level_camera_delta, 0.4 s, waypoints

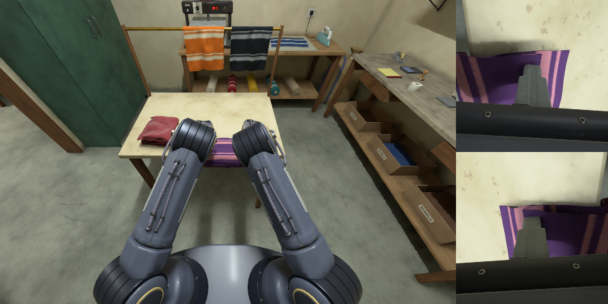R 100 691 636, 0 90 43, -1 43 -90, 0. L -101 691 631, 0 90 43, 0 -43 90, 0. Base. Head 0 50. Camera 1509, 0 77 64, 100 0 0

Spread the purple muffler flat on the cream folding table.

R500503528502500500500 L500503529502500500500 B500500500 E500500
